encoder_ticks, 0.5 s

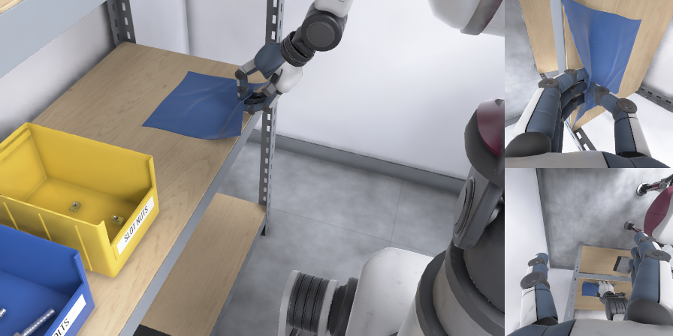R joints 111 -6 59 61 -64 -68 -133, 610 61 844, 0 0 -100, -98 -20 0, 126, tips 0 -75 145, 23 74 147, 0 74 147, -23 74 147. L joints 100 -4 -13 88 -82 -24 -5, 484 433 614, 1 60 -80, 1 80 60, 0, tips 0 6 143, 23 -8 147, 0 -11 147, -23 -8 146. Torso joints 163. Camera -284 152 1185, 69 24 -69, 34 -94 2
3308,1981,2714,2745,1321,1277,538,126,0,-75,145,23,74,147,0,74,147,-23,74,147,3183,2000,1896,3049,1118,1775,1993,0,0,6,143,23,-8,147,0,-11,147,-23,-8,146,163

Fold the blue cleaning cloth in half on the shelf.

3308,1982,2714,2747,1321,1278,539,126,0,-75,145,23,74,147,0,74,147,-23,74,147,3204,2019,1886,3068,1099,1814,1990,0,0,3,142,23,-8,147,0,-8,147,-23,-8,147,163
